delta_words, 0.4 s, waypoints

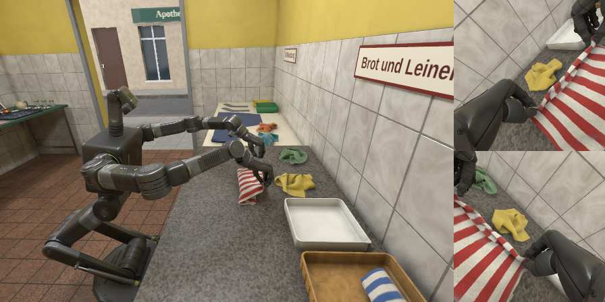R 145 512 814, 19 98 4, 96 -19 20, 0, tips 16 38 125, 21 51 126, 4 49 125, -13 47 122, -28 49 109. L 149 512 1046, 18 98 -7, -92 19 33, 0, tips 16 -39 126, 22 -52 126, 7 -51 127, -13 -47 122, -28 -49 109. Base. Camera 604, -1 41 91, 100 3 0

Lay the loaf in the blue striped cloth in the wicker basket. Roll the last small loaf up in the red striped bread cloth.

R right 12 down 29 away 1 cw 1 tipright 1t505536481i497479490m501491495r500500500l500501500 L right 13 down 29 away 1 ccw 1 tipright 1 open 1t504461479i497521490m498514492r500499500l500499500 B500500500
